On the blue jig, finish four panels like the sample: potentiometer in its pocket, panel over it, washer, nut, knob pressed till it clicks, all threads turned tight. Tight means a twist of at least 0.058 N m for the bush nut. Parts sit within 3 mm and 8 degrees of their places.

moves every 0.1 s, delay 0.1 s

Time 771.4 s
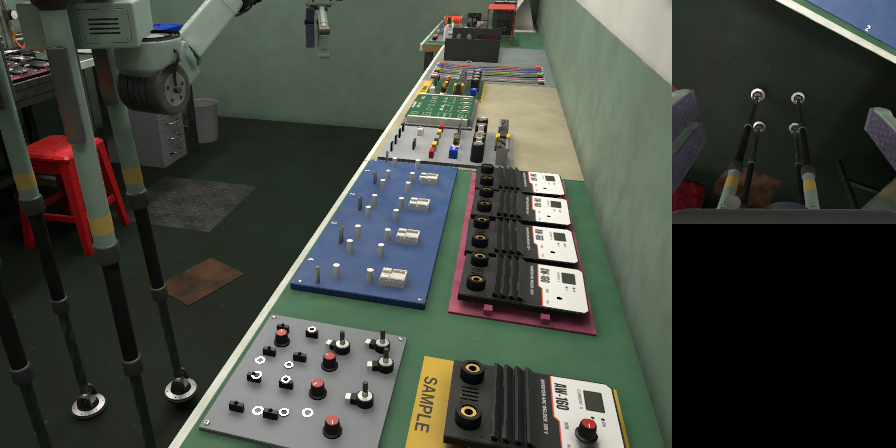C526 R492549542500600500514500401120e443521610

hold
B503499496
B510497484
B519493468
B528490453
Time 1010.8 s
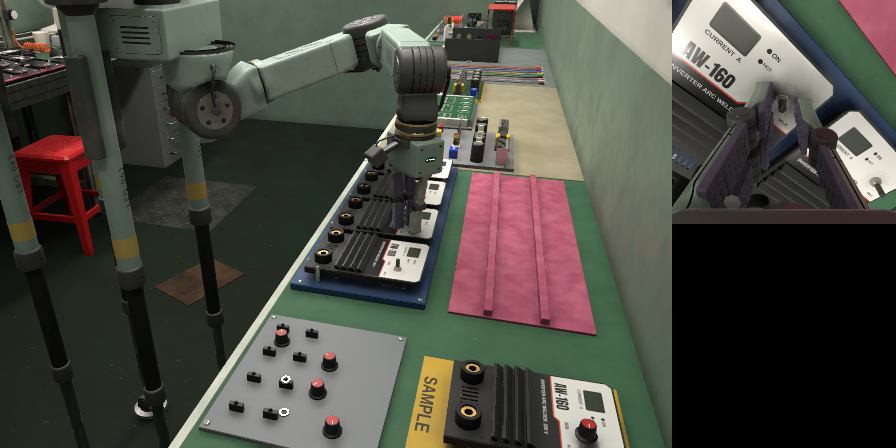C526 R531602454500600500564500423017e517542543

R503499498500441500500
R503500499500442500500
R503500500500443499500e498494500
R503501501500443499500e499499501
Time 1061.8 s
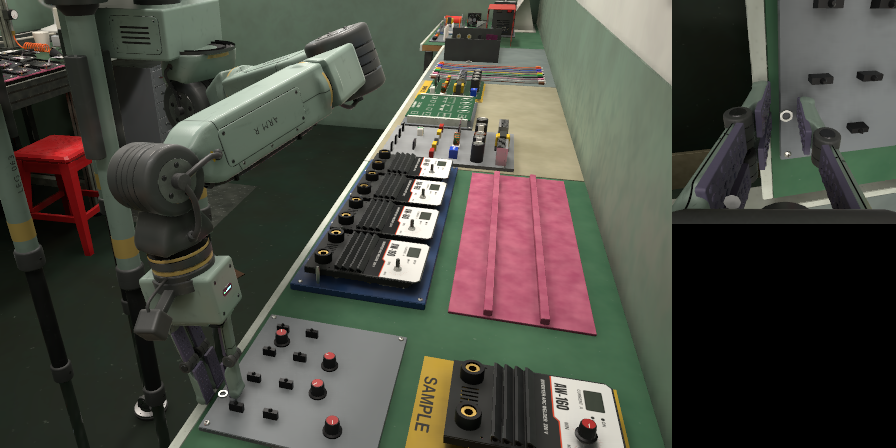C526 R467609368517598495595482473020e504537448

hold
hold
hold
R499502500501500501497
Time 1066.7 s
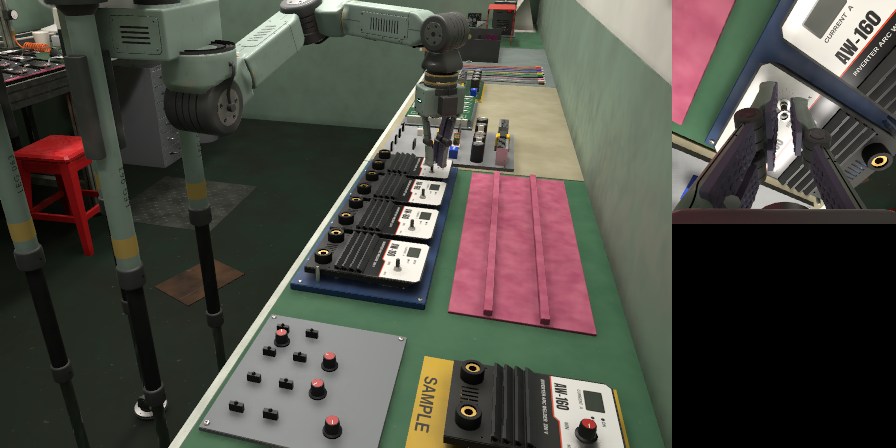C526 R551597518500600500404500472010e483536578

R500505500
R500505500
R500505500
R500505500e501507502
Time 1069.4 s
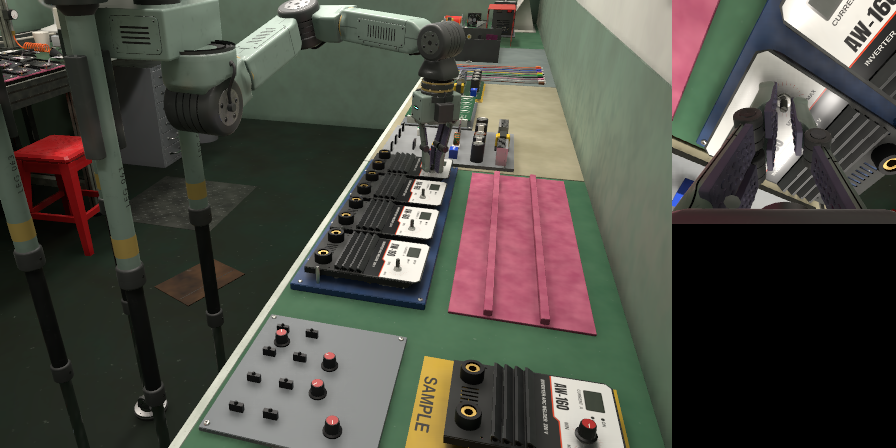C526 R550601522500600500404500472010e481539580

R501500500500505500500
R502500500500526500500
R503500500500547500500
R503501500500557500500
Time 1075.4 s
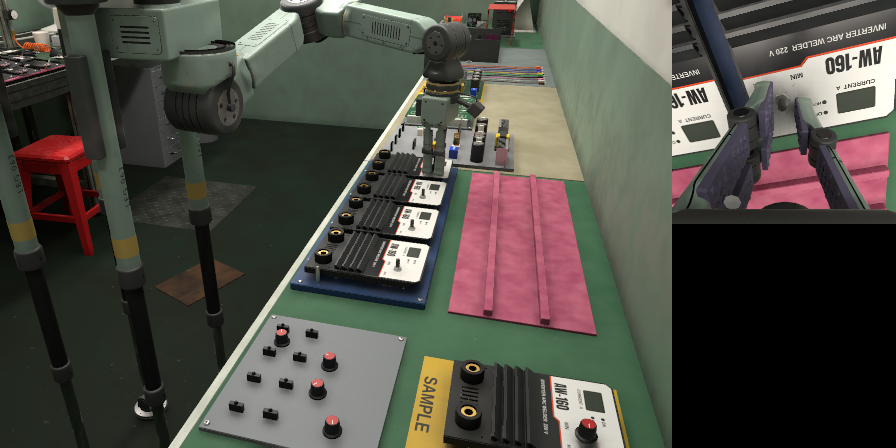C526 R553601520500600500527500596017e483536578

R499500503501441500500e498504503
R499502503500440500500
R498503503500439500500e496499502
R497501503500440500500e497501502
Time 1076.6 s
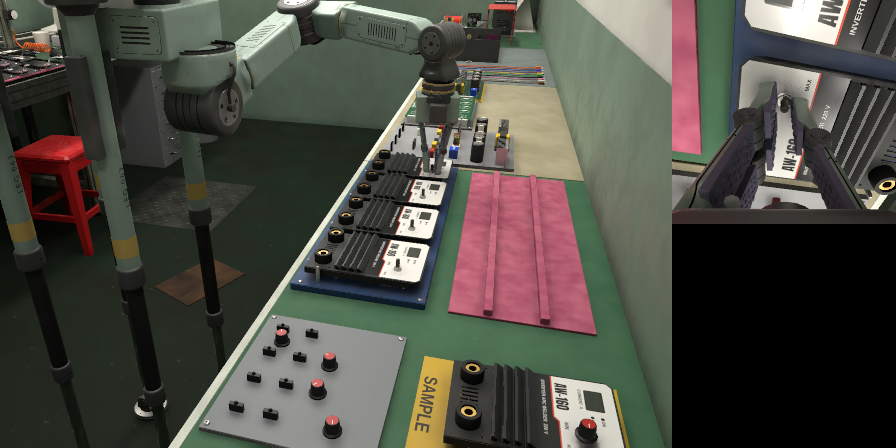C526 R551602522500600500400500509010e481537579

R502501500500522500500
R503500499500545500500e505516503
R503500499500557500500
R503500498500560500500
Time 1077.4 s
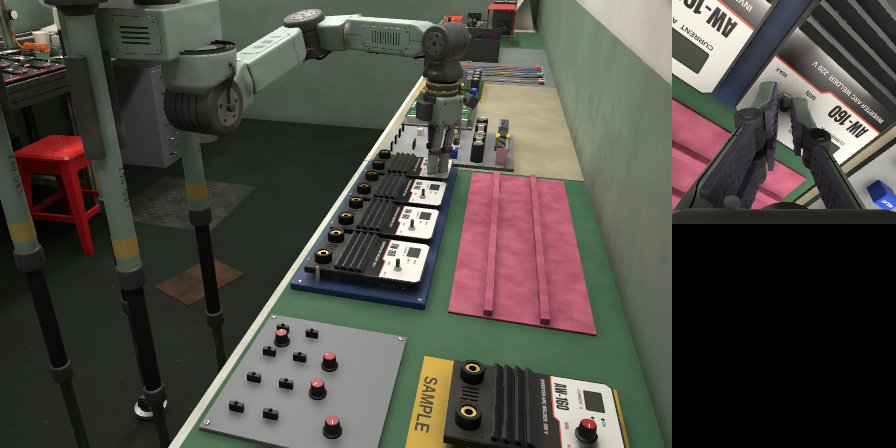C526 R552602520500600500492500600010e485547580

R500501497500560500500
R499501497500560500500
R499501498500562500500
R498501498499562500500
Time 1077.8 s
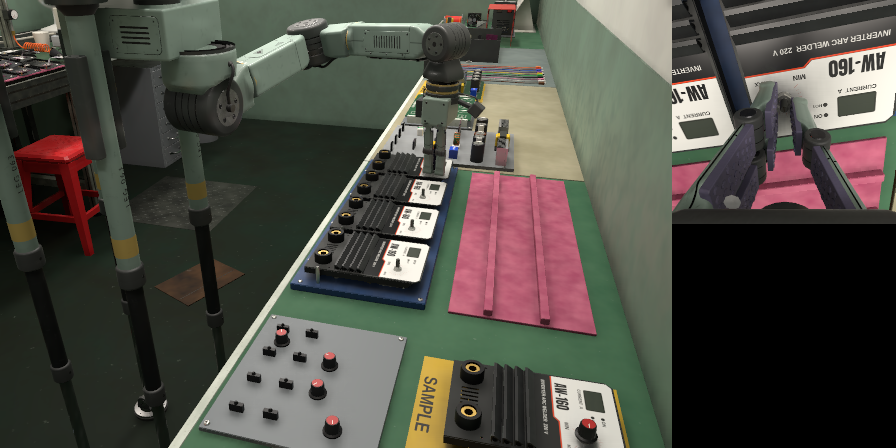C526 R552602519500600501563500578010e487551580

R498501499499560500500e501515502
R498501499500561500500
R498501500500560500500e497494501
R498501500500559500500
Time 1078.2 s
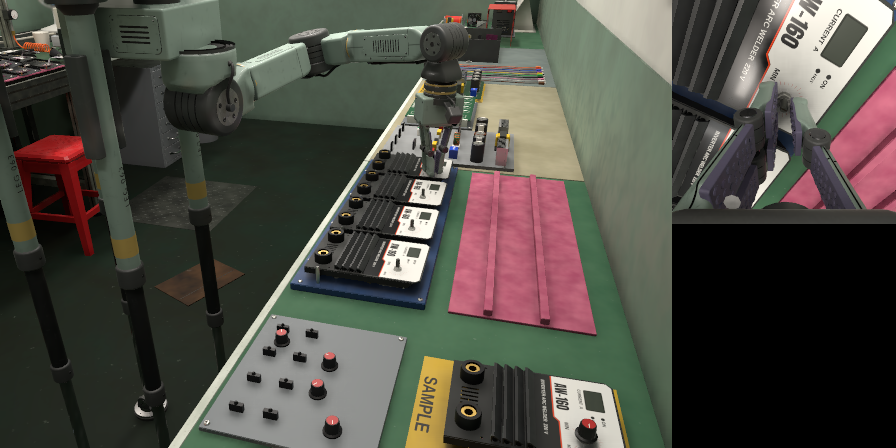C526 R551602519500600500600500502010e487554580

R498501501500561499500
R498501502500561499500
R499500502500560500500e496495502
R499501503500559500500e496492501
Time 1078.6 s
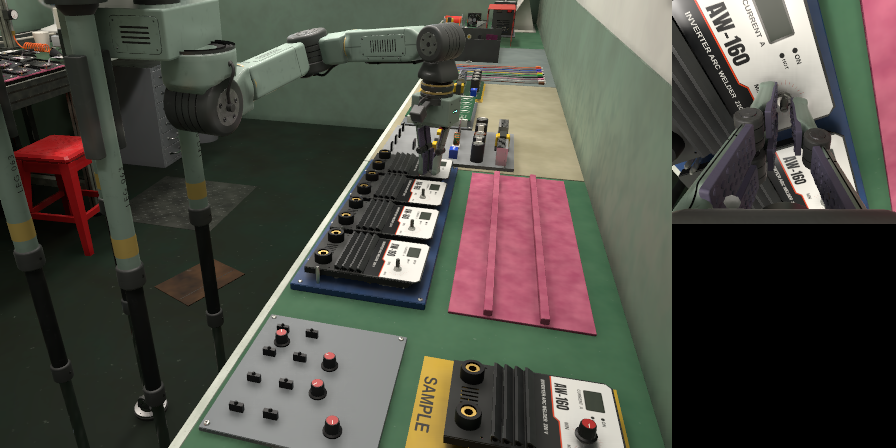C526 R550602519500600500566500425010e485554581

R500501503500561500500
R501501503500561500500
R501501503500560500500
R502501503500558500500
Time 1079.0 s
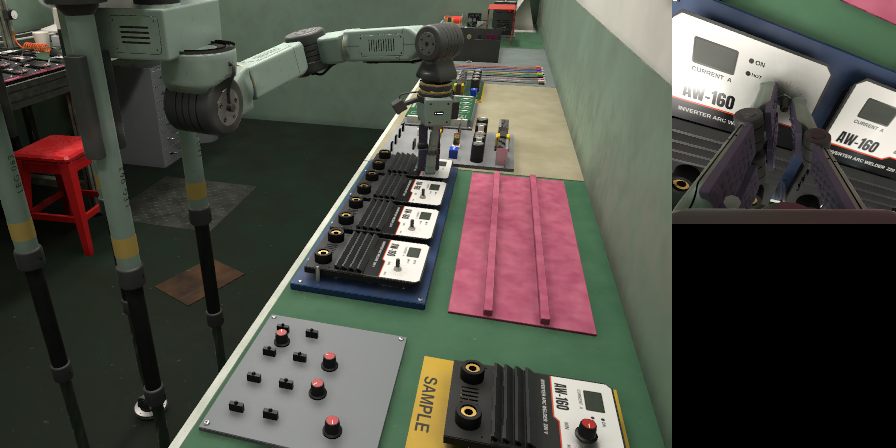C526 R549602520500600500485500401010e485556582

R502501502500539500500
R501501500500517500500
hold
hold
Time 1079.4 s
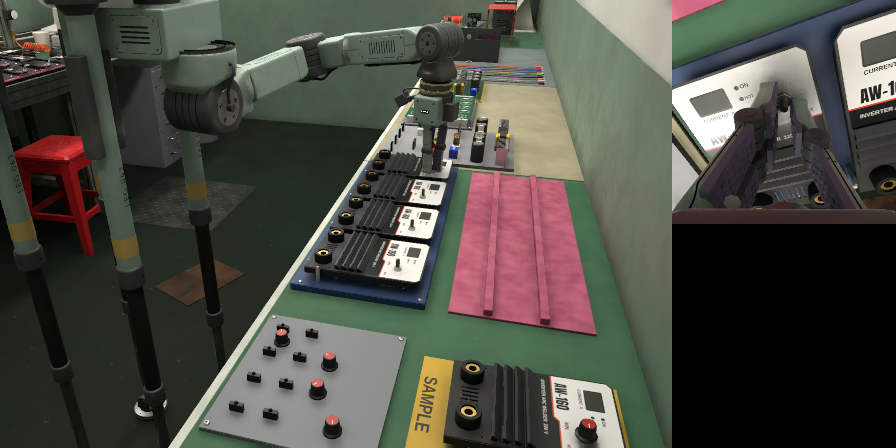C526 R549602521500600501442500419010e485558582

R501501499499499500507
hold
hold
R500500500
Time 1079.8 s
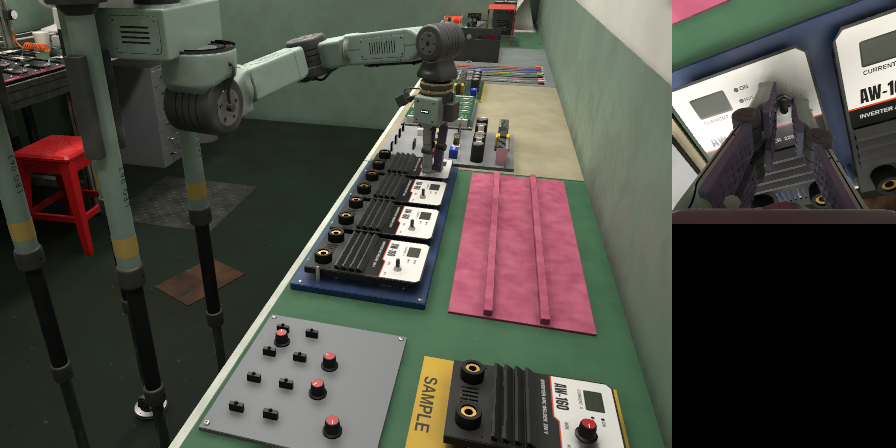C526 R550602521500600500442500418017e485558582

R500500500500497500500
R500500499500478500500
R499499498500456500500
R499499497500443500500
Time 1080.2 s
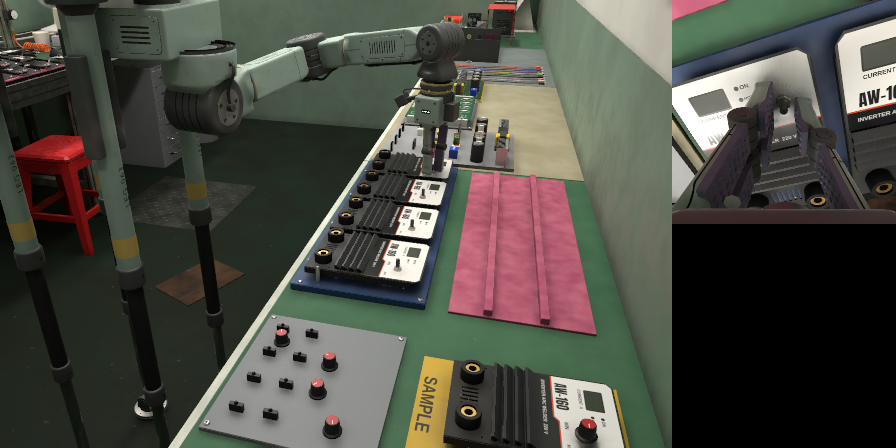C526 R550602521500600500460500408017e485556582

R500499497500440500500
R501500497500440500500
R502500497500439500500
R502500497500439500500
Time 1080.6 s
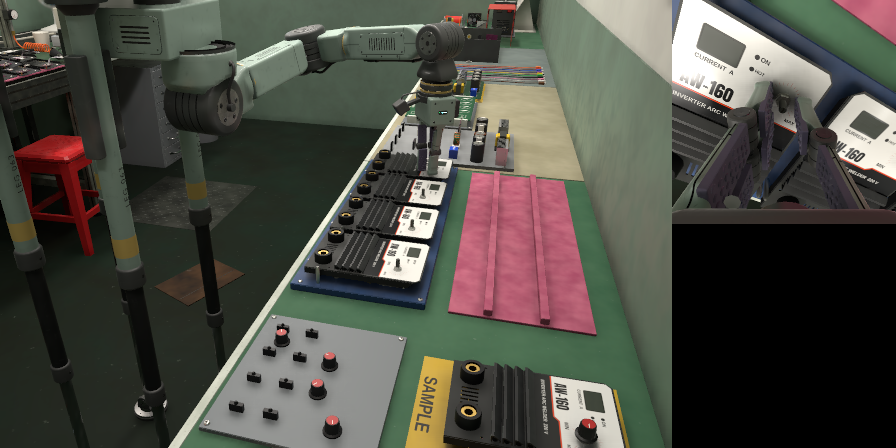C526 R550601519500600500544500410017e485551581

R502500498500440500500
R502499499500439500500
R503499499500440500500
R503500500500440500500
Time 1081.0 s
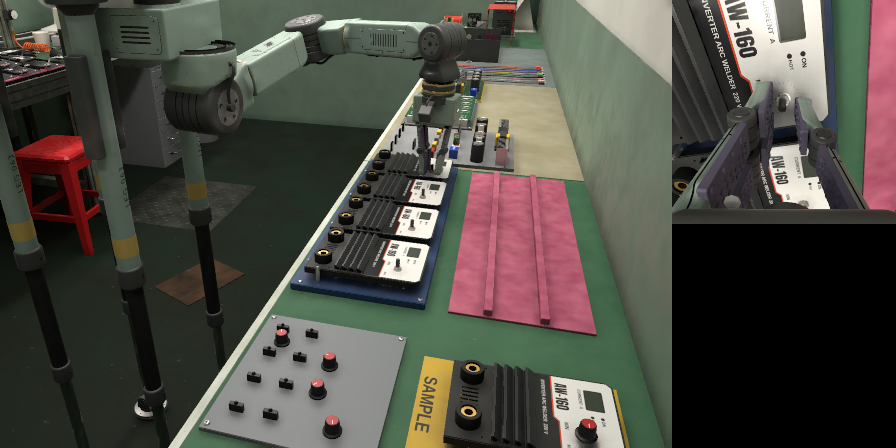C526 R551601519500600500597500476017e485546580

R503500500500440500500
R503500502500440500500
R503500502500440499500
R502500503500440499500
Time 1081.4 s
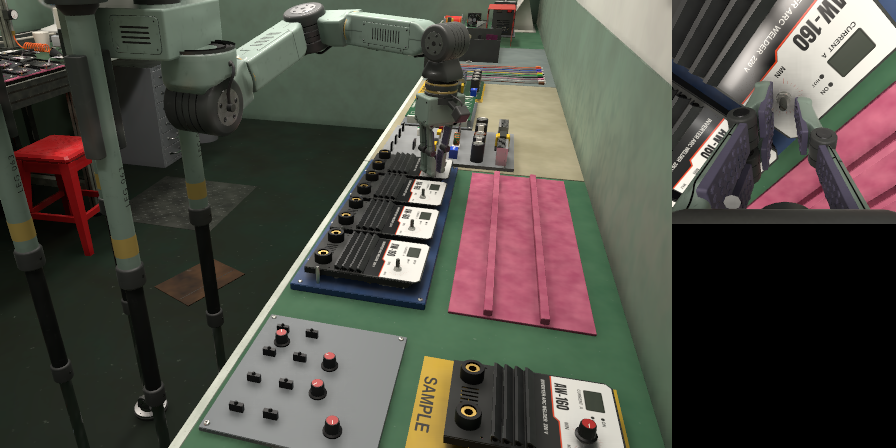C526 R552601519500600500580500559017e484539578

R501500502500440500500
R501500503500439500500e499499500
R501500503500440500500
R500501503500440500500e497497501
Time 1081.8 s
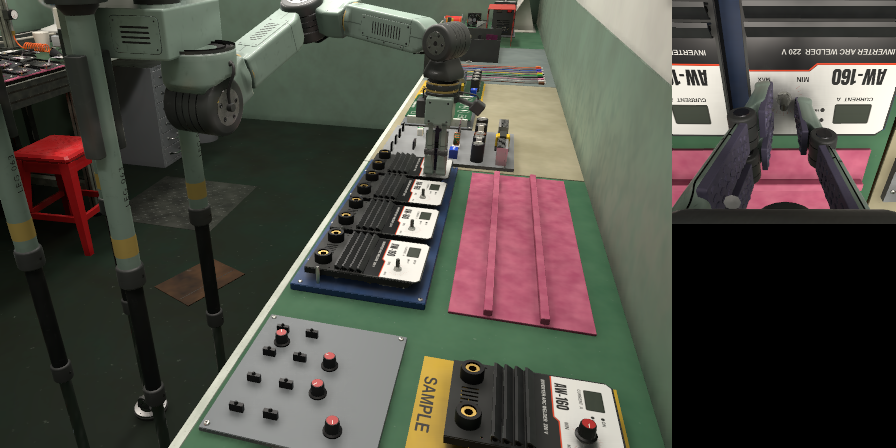C526 R553601520500600500507500600017e483536578

R498501504500440500500e497503503
R498502503500440500500e497502503
R498501502500440500500e497501502
R497501501500439500500e497501502
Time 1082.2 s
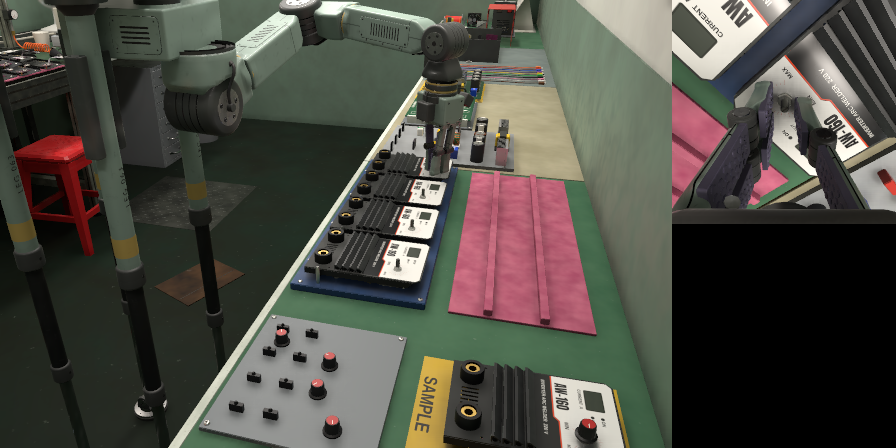C526 R552602521500600500421500562017e482536578

R497501501500442500500
R498501501500462500500
R499501500500485500493
hold
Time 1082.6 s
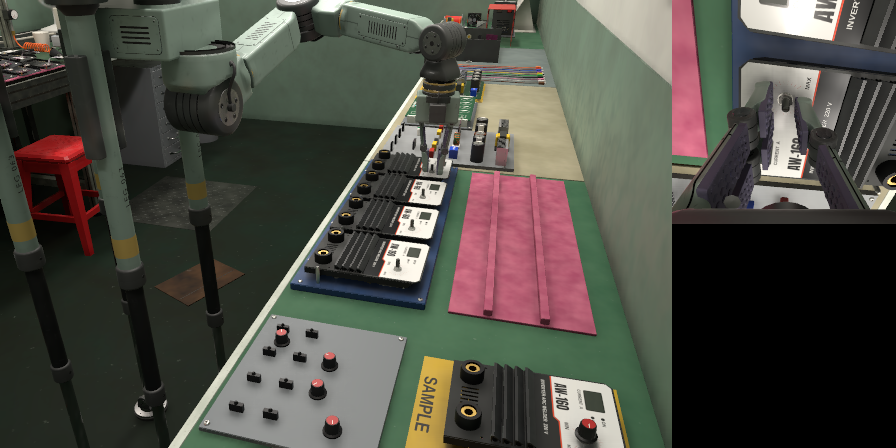C526 R551602522500600500401500510017e481534578

R500501500500500500500
hold
R500501500500500500497
hold
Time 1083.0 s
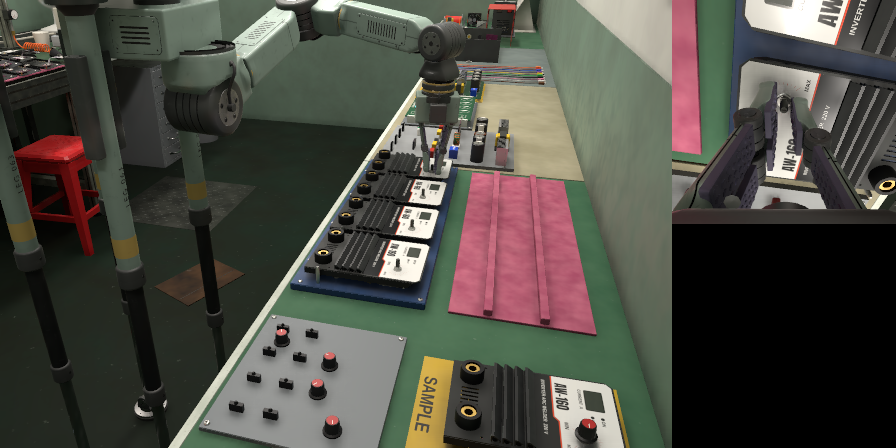C526 R551602522500600500400500509010e481534578

R501501500500503500500
R502501499500522500500
R503500499500545500500
R503500498500557500500e507520504
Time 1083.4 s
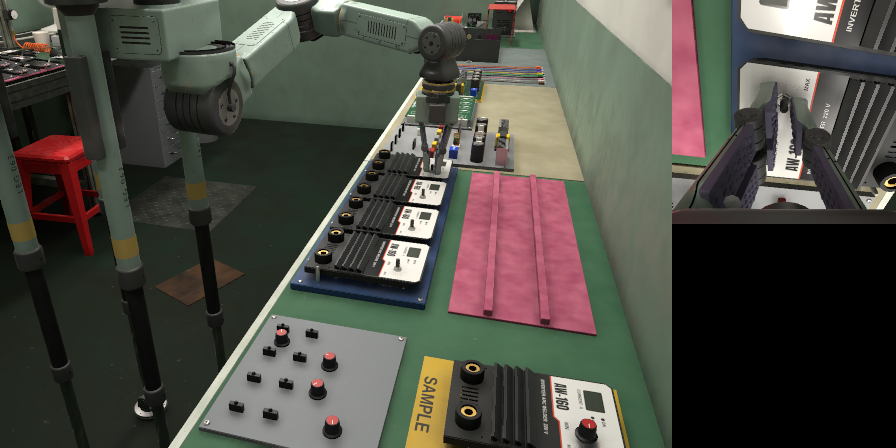C526 R551602522500600500404500529010e481537579

R503500498500561500500
R503500497500560500500
R502501497500560500500
R502501497500561500500
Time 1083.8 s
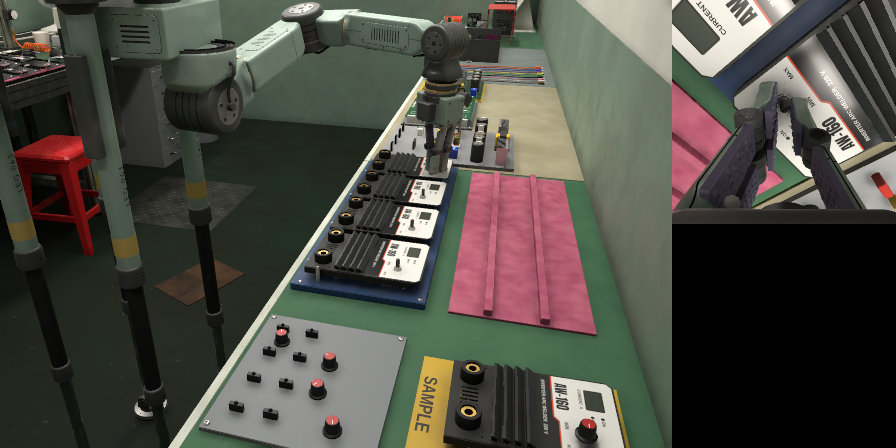C526 R552602521500600500461499592010e484544580

R501500497500560500500
R500500497499560500500
R500500497499560499500
R499501497500560499500
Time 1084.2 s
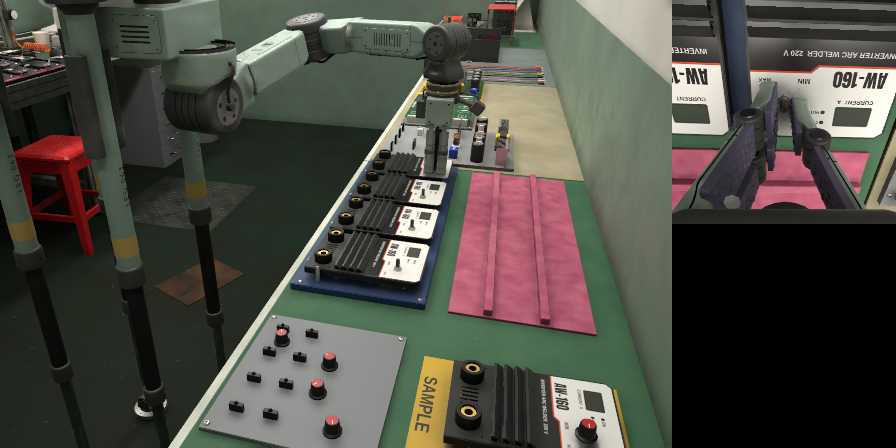C526 R552602519499600500545500589010e486549580

R499501498500560500500
R498500498500559500500
R498500499499561500500e501516502
R498500500499561500500
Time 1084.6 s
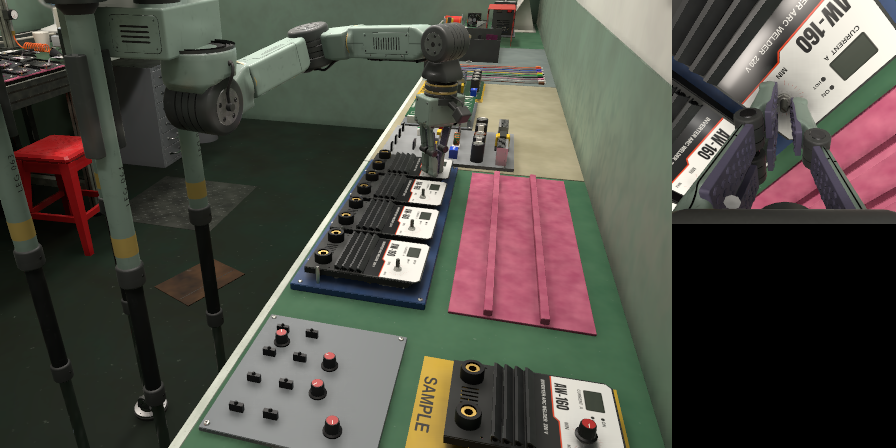C526 R551602519500600500597500523010e487554580

R498501500500560500500e498499501
R498501501500559499500e496492501
R498501502500560499500
R499501502500561500500
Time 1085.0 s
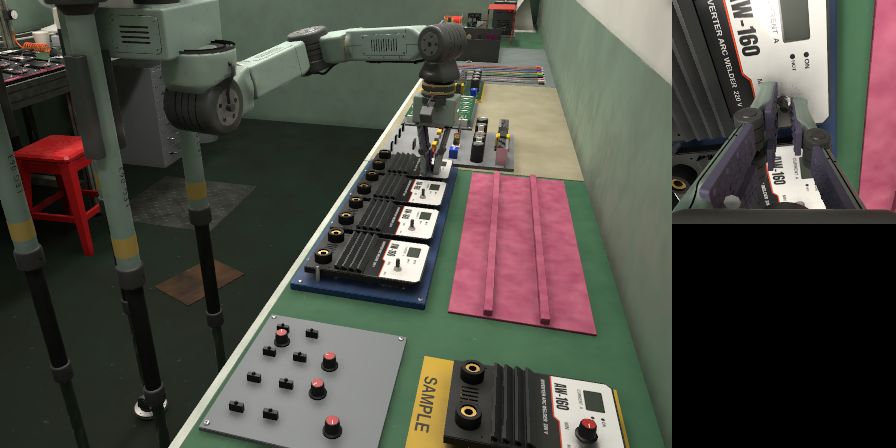C526 R550602519500600500580500440010e485554581

R499500502500560500500e498500501
R500501503500560500500e496492501
R500501503500561500500
R501500503500560500500
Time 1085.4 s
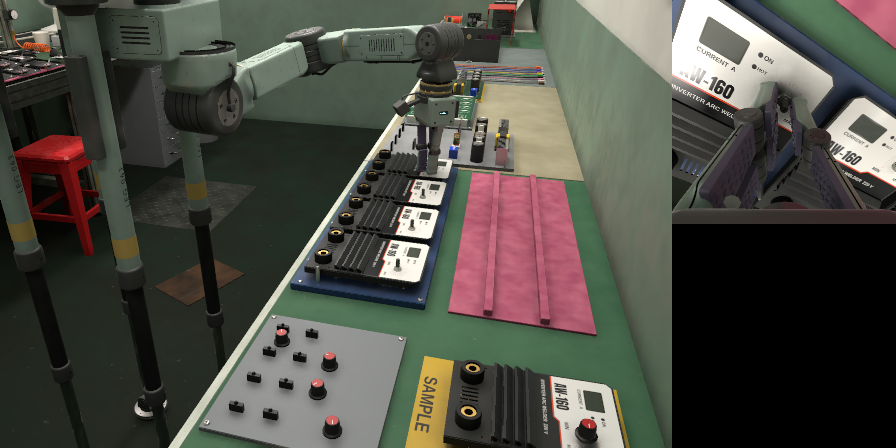C526 R549602520500600500506500400010e485554582

R502500503500557500500
R501501502500539500500
R501501500500516499500
hold
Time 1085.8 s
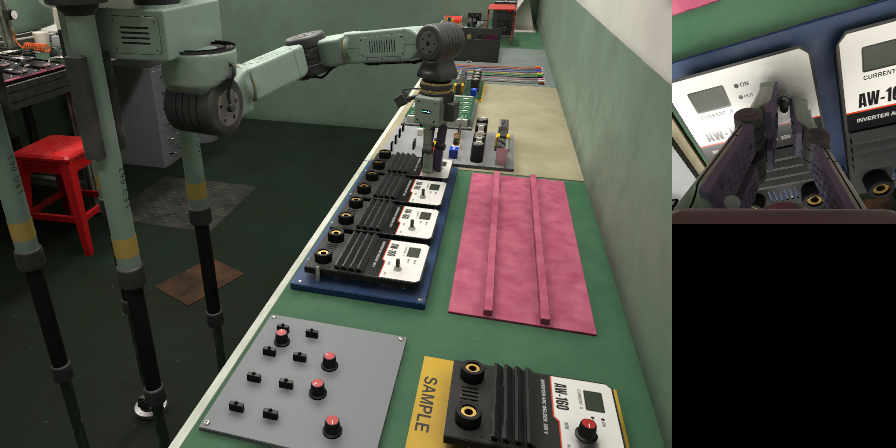C526 R550602521500600500443500418010e485557582

R501501500500500500500
hold
hold
R500500500500500500500
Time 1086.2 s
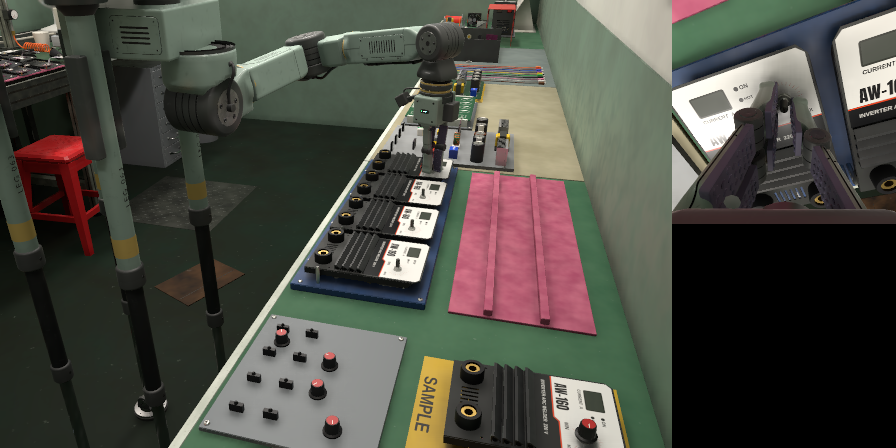C526 R550602521500600500442500418010e485557582

hold
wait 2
R500500500500500500507
hold
hold
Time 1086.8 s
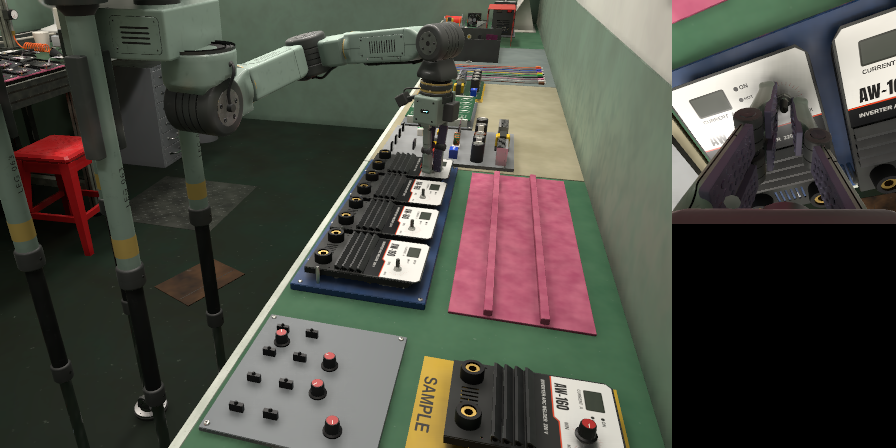C526 R550601521500600500442500419016e485557582

hold
R500500500500499500500
R500500499500483499500
R500499498500461499500
